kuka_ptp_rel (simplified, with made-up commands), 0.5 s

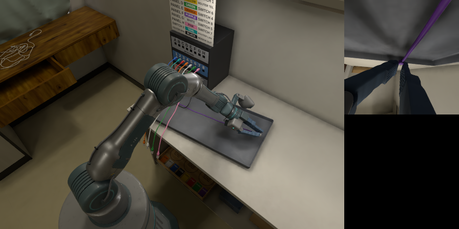R joints 5 52 92 -89 49 149, 709 -242 807, 32 -78 -53, 95 25 19, 10. Torso joints 73. Base. Camera 61 -424 1681, 40 50 -77, 70 -71 -9

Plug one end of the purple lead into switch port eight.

PTP_REL {A1 5.23, A2 2.64, A3 -6.58, A4 0.96, A5 -2.06, A6 -5.13}
GRIP(8.4)
